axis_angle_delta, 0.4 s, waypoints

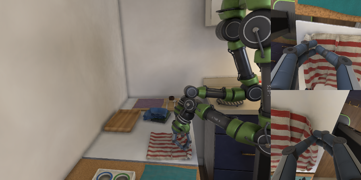R 331 -175 66, -9 0 -100, -94 -32 9, 0, tips 0 -6 145, 12 3 146, -12 6 147. L 339 34 66, -9 0 -100, 100 1 -9, 0, tips 0 7 143, 12 -5 146, -12 -5 146. Base. Camera 355 928 644, 22 -94 -27, -97 -21 -9

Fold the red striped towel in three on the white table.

right position: 0.0 0.0 0.0; thumb: 0.0 2.9 -1.9; index: 0.0 -2.3 -1.4; middle: 0.0 -2.4 -1.3
left position: -0.7 -0.3 -0.3; rotation: -0.11 -0.99 0.01 1.1; gripper: 3.4; thumb: 0.0 1.9 0.3; index: 0.0 -2.0 0.1; middle: 0.0 -2.1 0.1
base: 0.0 0.0 0.0
